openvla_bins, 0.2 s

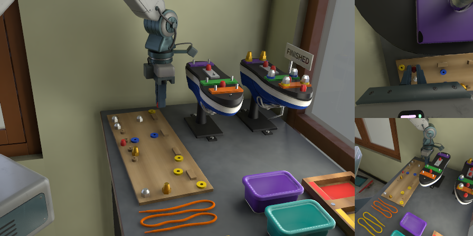R -48 -47 1013, -2 89 45, 31 43 -85, 12. Base. Camera 1229, 3 -90 -44

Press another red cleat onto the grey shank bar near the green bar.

133 103 109 128 124 127 0 128 128 128
